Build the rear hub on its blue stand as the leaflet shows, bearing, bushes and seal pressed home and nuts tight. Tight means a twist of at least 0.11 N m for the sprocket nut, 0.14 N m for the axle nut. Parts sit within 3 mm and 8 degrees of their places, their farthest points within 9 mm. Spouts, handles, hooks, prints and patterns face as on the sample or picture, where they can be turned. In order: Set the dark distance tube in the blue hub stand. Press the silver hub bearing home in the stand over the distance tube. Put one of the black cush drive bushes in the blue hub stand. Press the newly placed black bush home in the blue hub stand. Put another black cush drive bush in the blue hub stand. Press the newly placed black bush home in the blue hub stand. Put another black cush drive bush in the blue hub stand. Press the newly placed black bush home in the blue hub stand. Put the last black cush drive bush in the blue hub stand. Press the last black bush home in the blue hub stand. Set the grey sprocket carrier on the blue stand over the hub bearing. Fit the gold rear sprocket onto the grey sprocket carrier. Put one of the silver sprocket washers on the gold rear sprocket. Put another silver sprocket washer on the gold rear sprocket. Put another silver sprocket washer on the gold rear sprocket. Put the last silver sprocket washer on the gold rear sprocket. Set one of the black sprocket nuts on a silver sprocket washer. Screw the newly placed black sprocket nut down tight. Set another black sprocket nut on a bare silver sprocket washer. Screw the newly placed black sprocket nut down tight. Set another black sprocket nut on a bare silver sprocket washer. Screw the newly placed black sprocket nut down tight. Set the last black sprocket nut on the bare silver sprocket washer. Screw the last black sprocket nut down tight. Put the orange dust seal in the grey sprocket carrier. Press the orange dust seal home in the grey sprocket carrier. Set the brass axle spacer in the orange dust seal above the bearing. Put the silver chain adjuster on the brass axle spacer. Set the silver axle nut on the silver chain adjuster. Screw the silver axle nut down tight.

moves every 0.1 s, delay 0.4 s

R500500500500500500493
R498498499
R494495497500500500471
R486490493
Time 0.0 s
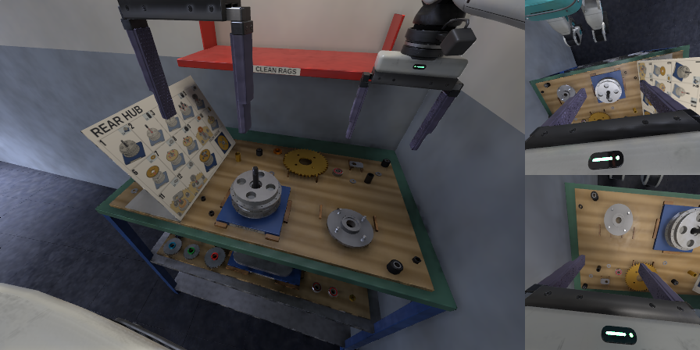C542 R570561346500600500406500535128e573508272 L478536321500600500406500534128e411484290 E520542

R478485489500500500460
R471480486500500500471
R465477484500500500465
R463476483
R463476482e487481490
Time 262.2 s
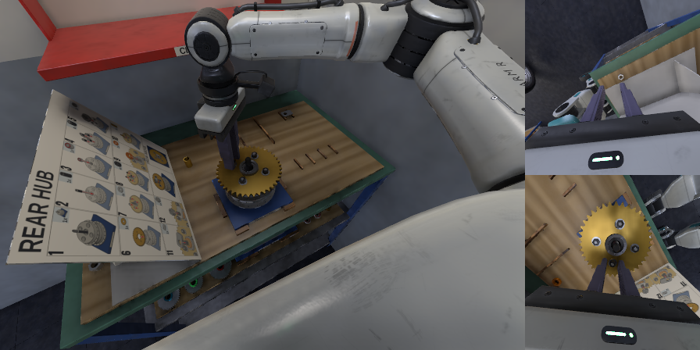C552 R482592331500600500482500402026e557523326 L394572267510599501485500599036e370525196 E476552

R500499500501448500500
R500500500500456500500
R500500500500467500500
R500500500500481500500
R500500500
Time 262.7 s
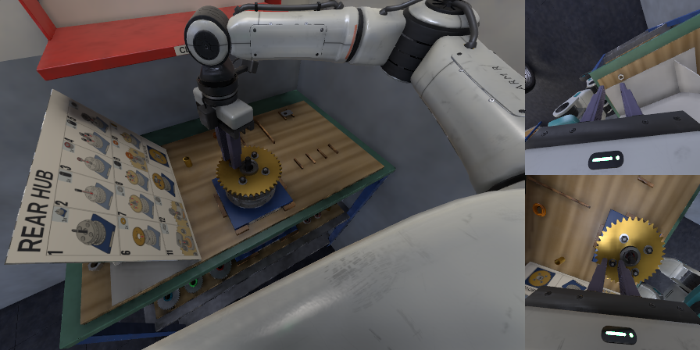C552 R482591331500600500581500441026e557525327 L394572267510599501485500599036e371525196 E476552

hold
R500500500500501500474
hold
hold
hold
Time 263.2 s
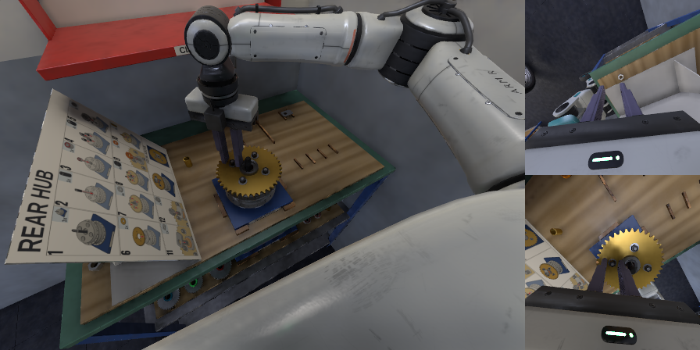C552 R482591331500600500595500470026e557526327 L394572267510599501485500599036e371525196 E476552

hold
hold
hold
hold
R500500500500513500500e498496500
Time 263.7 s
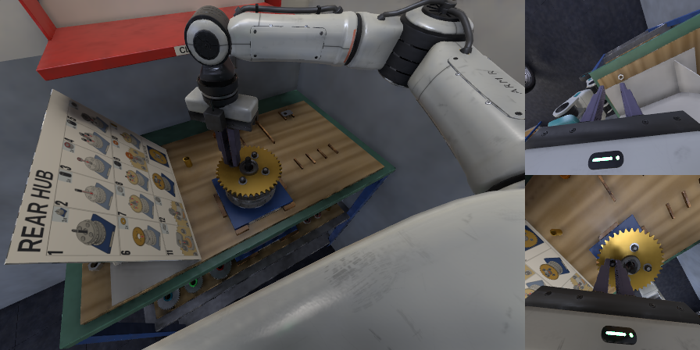C552 R482591331500600500595500469013e557526327 L394572267510599501485500599036e371525196 E476552

R500500500500529500500
R500500500500541500500
R500500500500549500500e500495499
R500500500500553500500
R500500500500554500500
R500500500500553500500
R500500500500553500500e500494499
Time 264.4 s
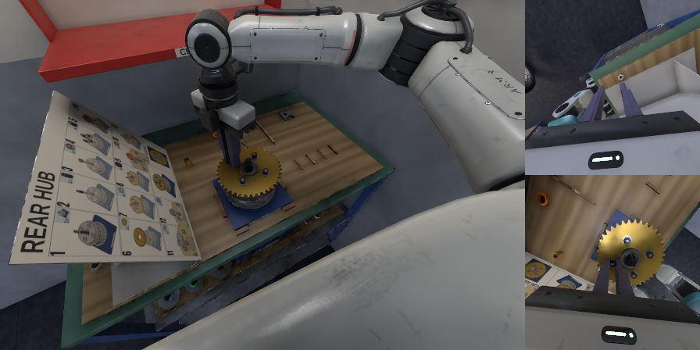C552 R482592331500600500562500422013e557525327 L394572267510599501485500599036e370525196 E476552

R500500500500554500500
R500500500500554500500
R500500500500554500500
R500500500500554500500e500494499
R500500500500554500500
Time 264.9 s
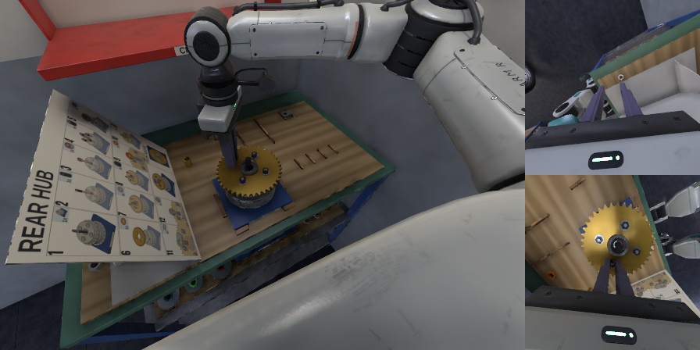C552 R482591331500600500465500406013e557522326 L394572267510599501485500599036e371525196 E476552

R500500500500552500500
R500500500500544500500
R500500500500534500500e501494499
R500500500500519501500
R500500500500507500500
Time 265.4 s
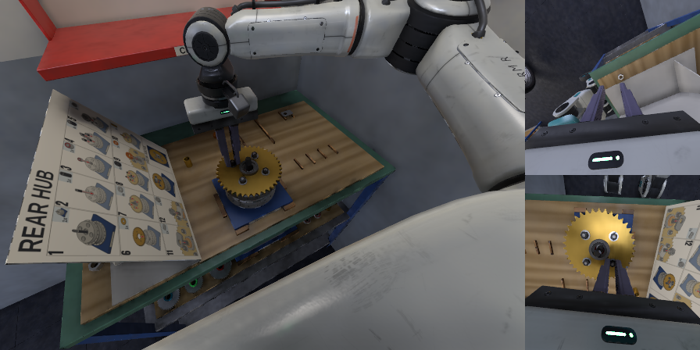C552 R482592331500600500402500482013e557521326 L394572267510599501485500599036e371525196 E476552

hold
hold
R500500500500501500510
R500500500500501500508
hold
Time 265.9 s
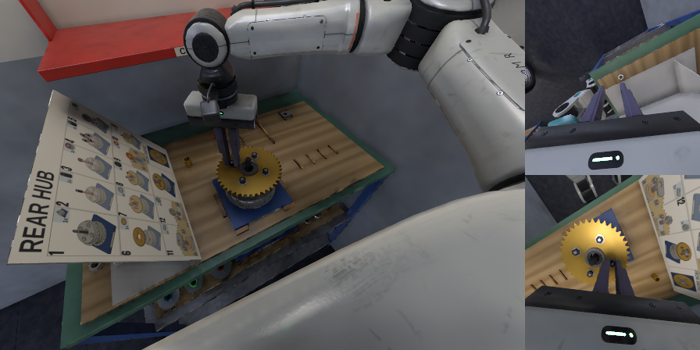C552 R482592331500600500401500514013e557519326 L394572267510599501485500599036e371525196 E476552

hold
hold
hold
hold
hold
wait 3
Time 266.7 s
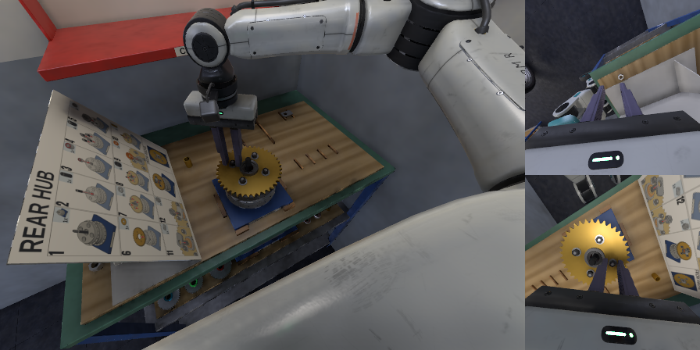C552 R482592331500600500401500514023e557519326 L394572267510599501485500599036e370525196 E476552

R500494500
R499486502
R495480511502498500500
R489480521506496500511
R484491532509495499500
R481505541511494499516
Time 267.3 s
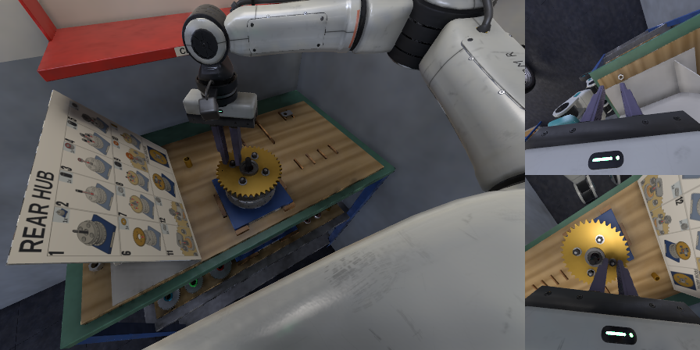C552 R482589332500600500401500514021e557518326 L394572267510599501485500599036e370525196 E476552

R482515544512493499500e479506499
R484519544513493500505e484507499
R485521544513493501500e485511500
R485522544513493501500e486513500
R485524543513492501500e486515500
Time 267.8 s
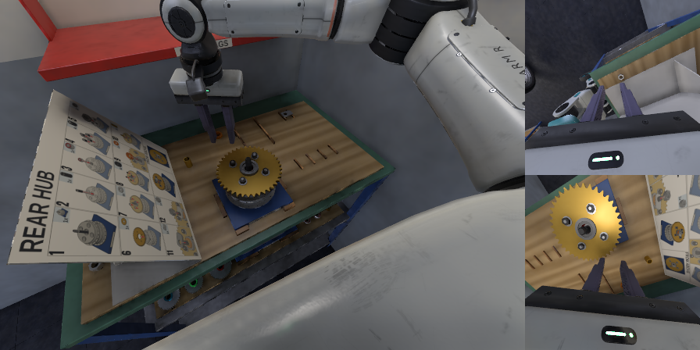C552 R474587350501599517400501504037e547518324 L394572267510599501485500599036e371525196 E476552

R486525541513492501505e487518500
R486527540513493502500e488518499
R485528539512493503500
R486529537512493502500
R488528533511494502500
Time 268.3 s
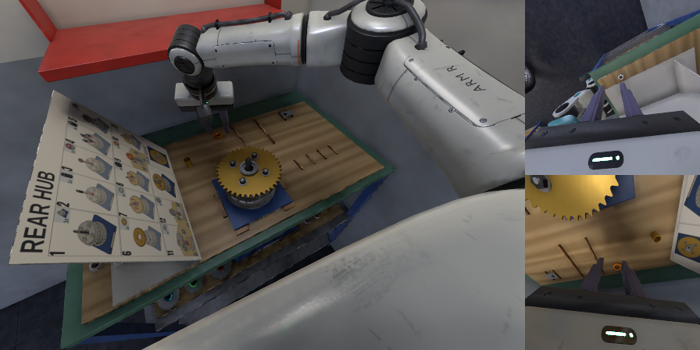C552 R466600374497592539400501490047e538525324 L394572267510599501485500599036e371525196 E476552

R490525524508495502500
R494521516506496502500
R496516508
R499511503
R499505501
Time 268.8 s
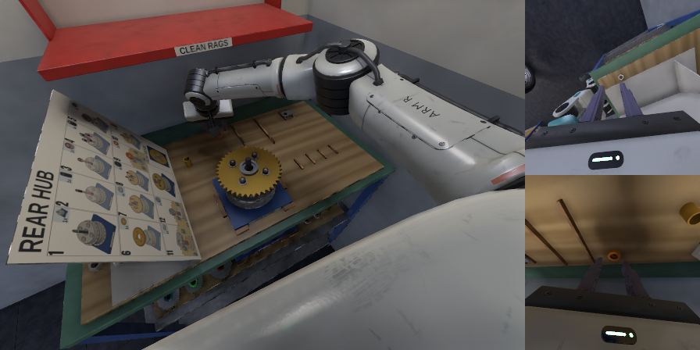C552 R459614392489583555402501479047e531537322 L394572267510599501485500599036e371525196 E476552

R500502500
hold
hold
hold
R500500500501500500460
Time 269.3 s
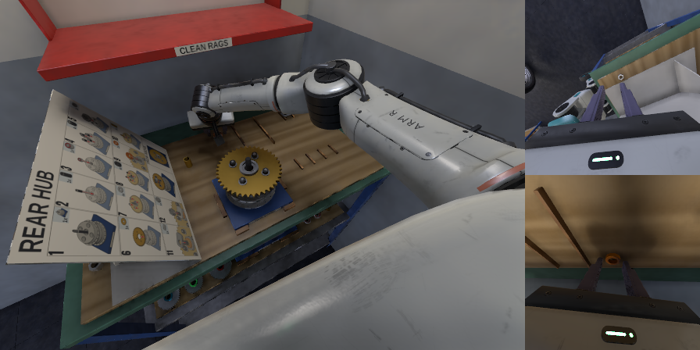C552 R458619394487581557403500477047e530541322 L394572267510599501485500599036e371525196 E476552

R500500500501500500460
R500500500500500500460
R500500500500500500461
hold
hold
hold
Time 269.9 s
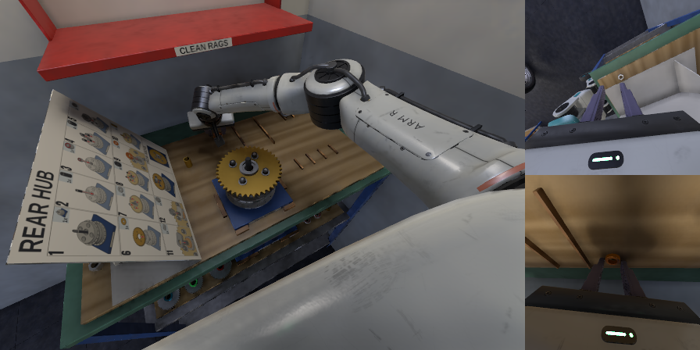C552 R458619394487581558403500477034e530541322 L394572267510599501485500599036e371525196 E476552

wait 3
R501494500
R501486497
R505475488499502500500e511477505
R509468478499504500500
R513466469500505500500
R515468462500506500500
R517468459499507499500e517470500
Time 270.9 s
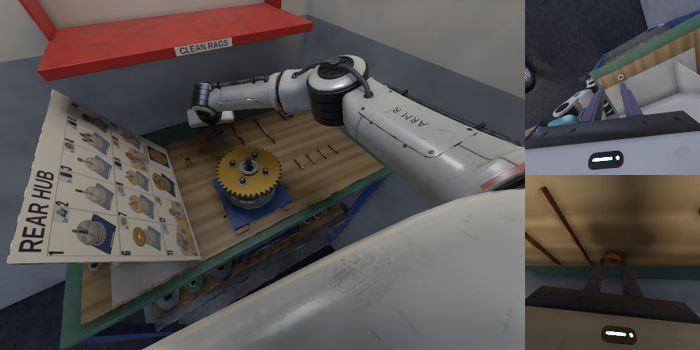C552 R459615393487581558403500478033e533536323 L394572267510599501485500599036e371525196 E476552

R519469459499507499500e514470498
R521471458499507499500
R522472458499507500500
R523473458499507500500
R523473459499507499500e510478495
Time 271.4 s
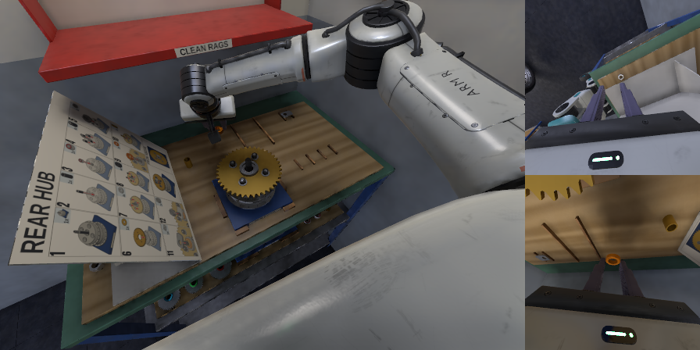C552 R466596374492580559401500488033e544519324 L394572267510599501485500599036e370525196 E476552

R524474458499507499500e507478493
R525477458500507499500e507482494
R527484459500507499500e506486495
R527493462499507499500e505488496
R522505470499505500500
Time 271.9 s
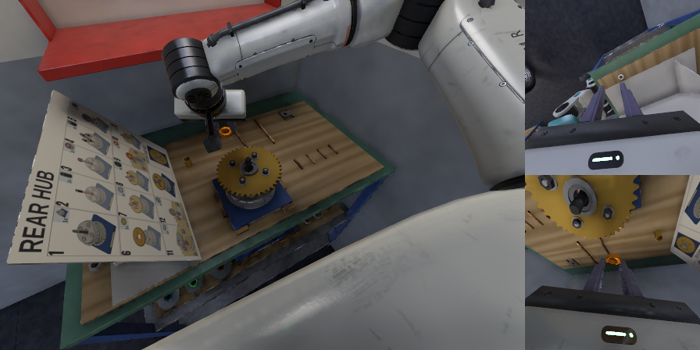C552 R478581351500581559400499500033e552508322 L394572267510599501485500599036e370525196 E476552

R515514480499503500500
R508515490499502499500
R502512497
R500507499
hold
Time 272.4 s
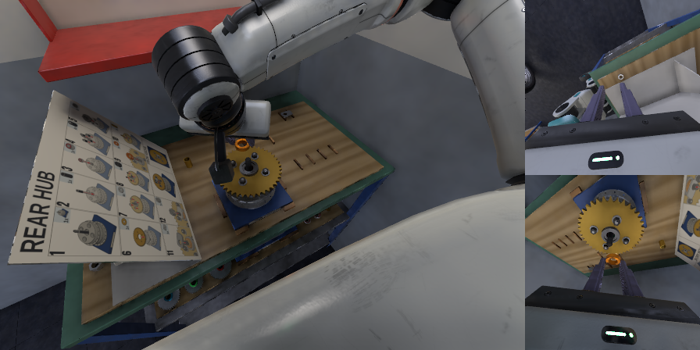C552 R491576333505580559401499510033e554504321 L394572267510599501485500599036e370525196 E476552

hold
hold
hold
R500503500
R500506499
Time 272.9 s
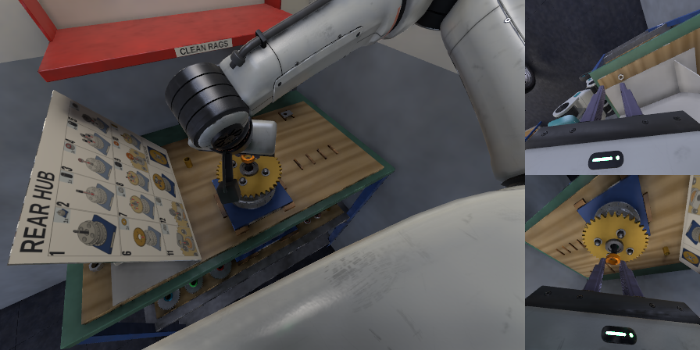C552 R493581330507581558401500512033e553506322 L394572267510599501485500599036e370525196 E476552

R500512499
R500516500
R500515500
R500511500
R500508500
R500505500
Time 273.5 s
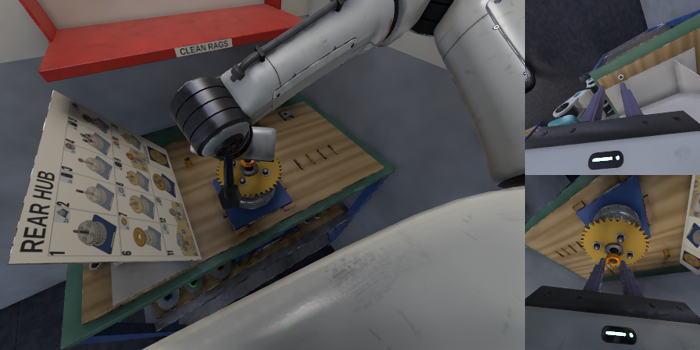C552 R493585330507581558401500512033e552507322 L394572267510599501485500599036e370525196 E476552

R500503499
hold
hold
R500501500500500500510
R500501500500500500507
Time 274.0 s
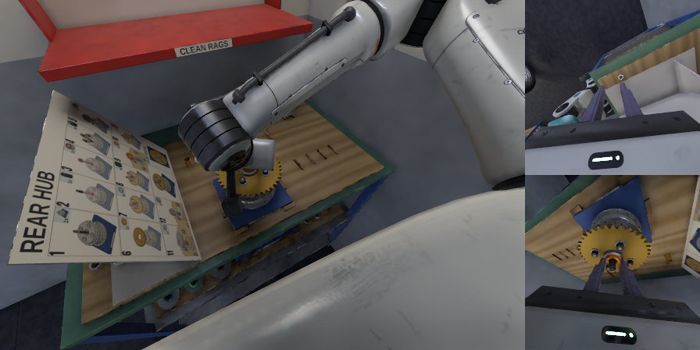C552 R493590330507581559401500512033e551511323 L394572267510599501485500599036e370525196 E476552

hold
R500501500499500500500
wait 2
R500497499
R500493499499500500500
R500493500493500501500e511494498
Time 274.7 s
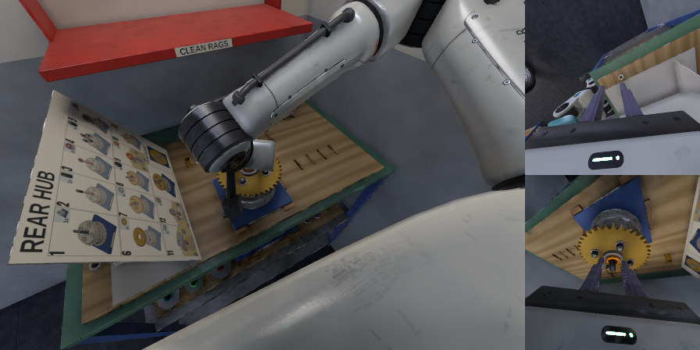C552 R493590330507581559401500512040e551511323 L394572267510599501485500599036e371525196 E476552

R500497500484500502500
R499500499479500503500
R499502498477500503500
R499502498476500503500
R500502498477500503500
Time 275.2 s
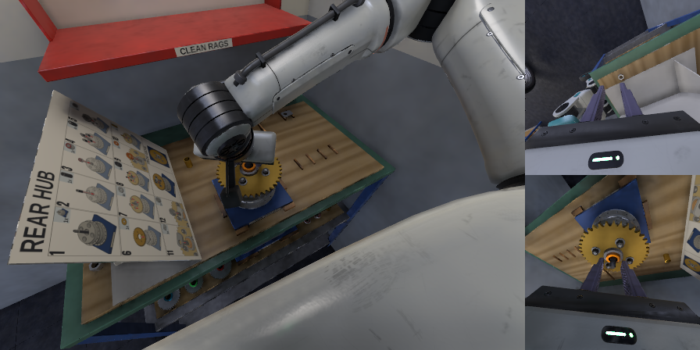C552 R493588329506587548401500512040e557509323 L394572267510599501485500599036e371525196 E476552

R500502498481500502500
R500502499486500501500
R500501499492500501480
hold
R500500500
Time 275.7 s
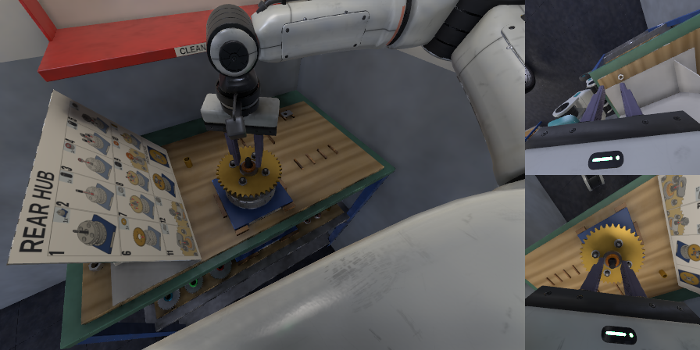C552 R492589328501599511401500512040e566516324 L394572267510599501485500599036e370525196 E476552

hold
hold
hold
R500502500
R500505500
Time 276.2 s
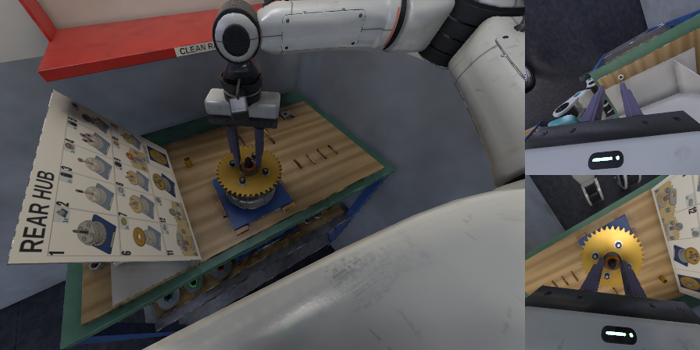C552 R492589328500600500401500512036e568519325 L394572267510599501485500599036e370525196 E476552

R500508500
R500510500
R500513500
R500516500
R500517500
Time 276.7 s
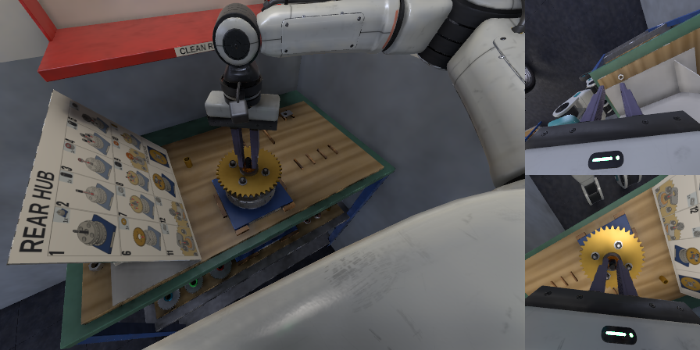C552 R492590328500600501401500512020e567519325 L394572267510599501485500599036e370525196 E476552

R500518500
hold
R500518500499500500500
hold
hold
R500511500
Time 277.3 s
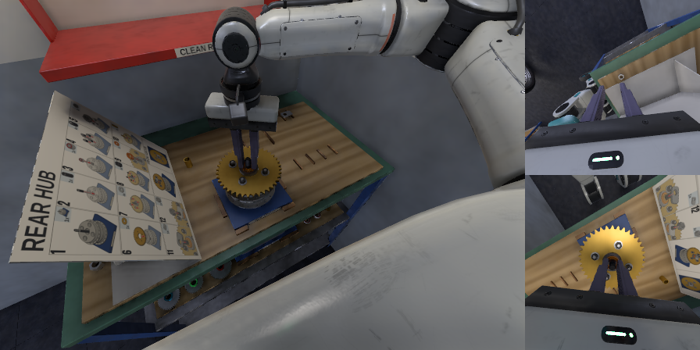C552 R492591329500600501401500512021e567520326 L394572267510599502485500599036e370525197 E476552

R500502500
R499486500e500490498
R495469502501499500500e495483497
R482468510503494500500e482484498
R467480518505490500507e468489499
R459496522506488500500e460497499
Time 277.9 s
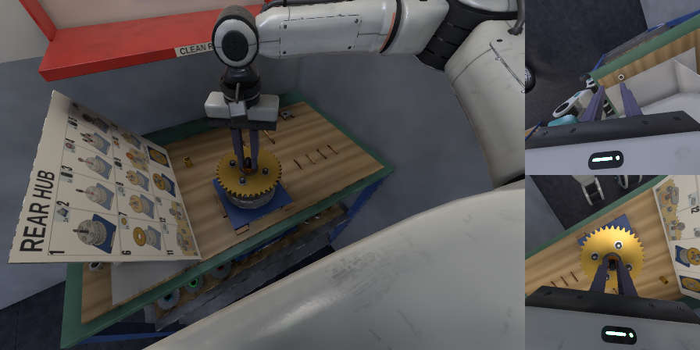C552 R492590328501600500401501512020e567518325 L394572267510599501485500599036e371525196 E476552

R456508523507487501500e459502498
R457518523508486501500e462509498
R459525523508486501500e464515498
R460529522508486502500e468517497
R461529521508486503500e470519496
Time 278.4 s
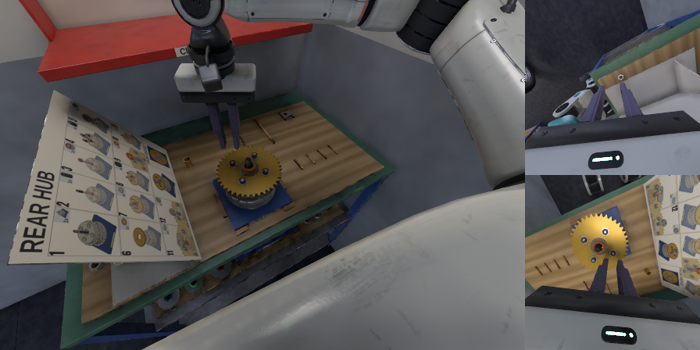C552 R480579335500600506400500499020e555513324 L394572267510599501485500599036e371525196 E476552

R461529521507487503500e470518493
R461530521507487503500e471519491
R465529520507488503500
R471529517506490503505
R480528511504493502500
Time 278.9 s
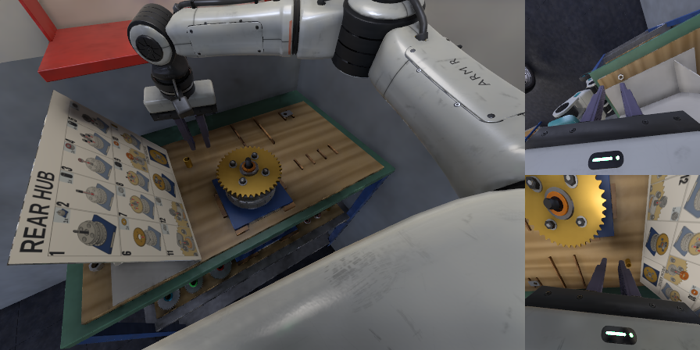C552 R457592347495598519404500473027e534521322 L394572267510599501485500599036e371525196 E476552

R489526506502496501500
R496520503501498501500
R499513501
R500506500
hold
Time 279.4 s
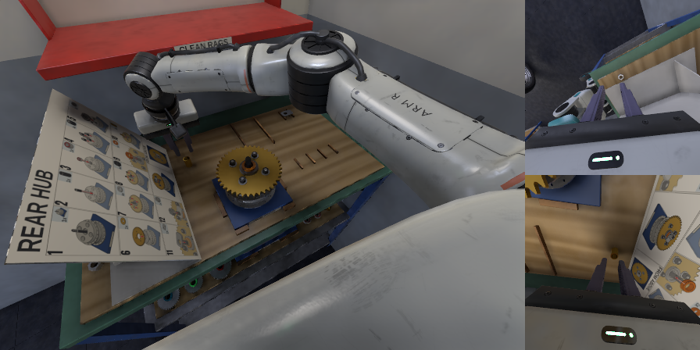C552 R439609357487596526411500454032e519534317 L394571267510599501485500599036e371525196 E476552

hold
hold
hold
R500500500500500500467
hold
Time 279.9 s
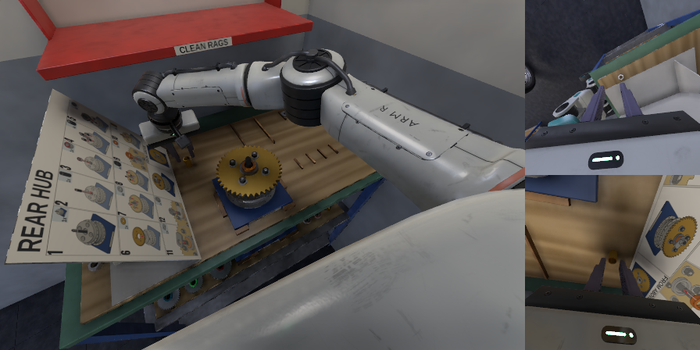C552 R439613357486595527412500453032e519536317 L394571267510599501485500599036e371525196 E476552

hold
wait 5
R500495500
R500487500
R502475499
R506467497
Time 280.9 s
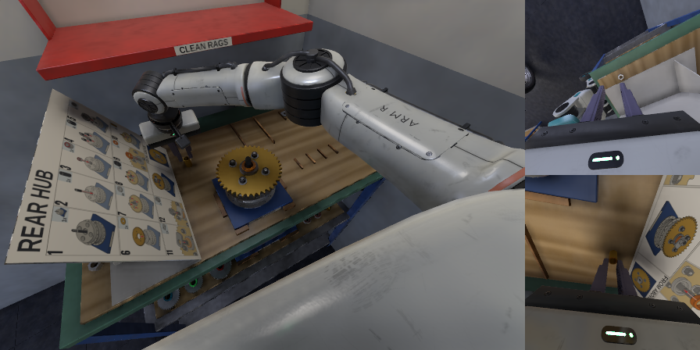C552 R439613357486595527412500453019e519536317 L394571267510599501485500599036e371525196 E476552

R516464492e522473509
R526464487
R533466484
R535469482
R536470482
